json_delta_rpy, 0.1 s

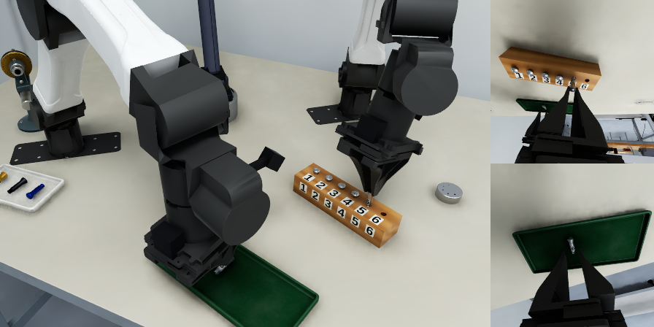R 417 -67 38, -1 1 -100, 78 63 0, 24. L 376 170 71, 17 -30 -94, 88 47 0, 10. Camera 787 -128 477, -77 19 -61, 24 97 1

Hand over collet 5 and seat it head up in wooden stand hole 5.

{"right": {"position": {"x": 0.2, "y": -0.1, "z": -4.7}, "rotation": {"roll": 0.0, "pitch": -0.3, "yaw": -0.1}}, "left": {"position": {"x": -0.2, "y": 0.1, "z": -4.1}, "grip": 0.01}}
